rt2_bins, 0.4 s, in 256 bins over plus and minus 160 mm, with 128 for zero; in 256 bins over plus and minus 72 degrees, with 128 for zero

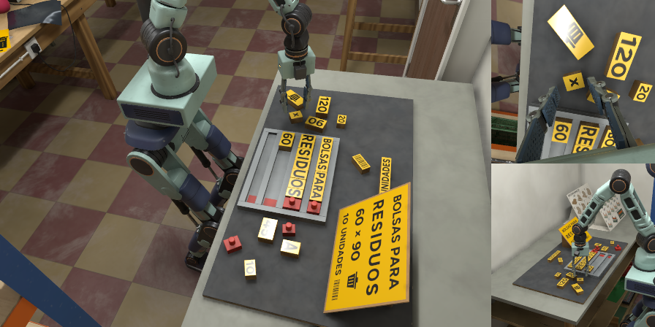R 387 82 81, 1 -1 -100, 89 46 0, 54. Base. Camera 558 -835 869, -24 61 -75, 96 28 -8

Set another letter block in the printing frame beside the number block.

0 129 129 122 128 128 128 156 128 128 128
